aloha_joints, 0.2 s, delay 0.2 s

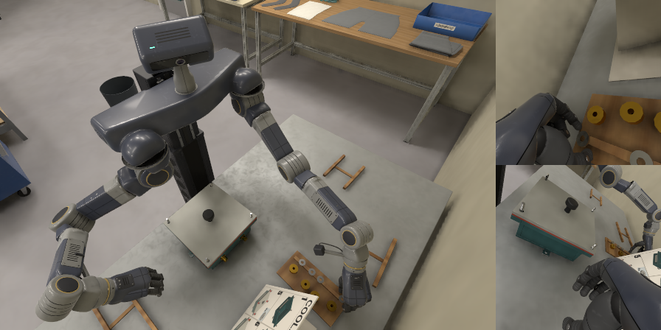R joints 107 71 -69 95 110 -109 -80, 267 -436 142, 0 -1 -100, 26 97 -1, 40, tips 15 19 124, 21 74 126, 4 74 125, -13 75 122, -28 76 109. L joints -14 70 -12 20 32 -58 -36, 699 -45 26, 0 0 -100, -67 74 0, 18, tips 15 -24 124, 15 -70 125, 6 -43 74, -10 -40 66, -21 -39 60. Torso joints 570. Base. Camera 654 -360 916, -47 45 -76, 73 68 -5
[-0.243, 1.215, -0.206, 0.354, 0.559, -1.010, -0.631, 0.18, 0.015, -0.024, 0.124, 0.015, -0.070, 0.125, 0.006, -0.043, 0.074, -0.010, -0.040, 0.066, -0.021, -0.039, 0.060, 1.862, 1.233, -1.202, 1.656, 1.924, -1.908, -1.393, 0.41, 0.015, 0.019, 0.124, 0.021, 0.074, 0.126, 0.004, 0.074, 0.125, -0.013, 0.075, 0.122, -0.028, 0.076, 0.109, 0.570, 0.000, 0.000, 0.000]

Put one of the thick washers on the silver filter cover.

[-0.245, 1.218, -0.206, 0.346, 0.560, -1.005, -0.632, 0.13, 0.015, -0.028, 0.124, 0.015, -0.066, 0.125, 0.006, -0.044, 0.074, -0.010, -0.040, 0.067, -0.021, -0.039, 0.060, 1.862, 1.233, -1.202, 1.656, 1.924, -1.908, -1.393, 0.41, 0.015, 0.019, 0.124, 0.021, 0.074, 0.126, 0.004, 0.073, 0.125, -0.013, 0.075, 0.122, -0.028, 0.077, 0.109, 0.570, 0.000, 0.000, 0.000]
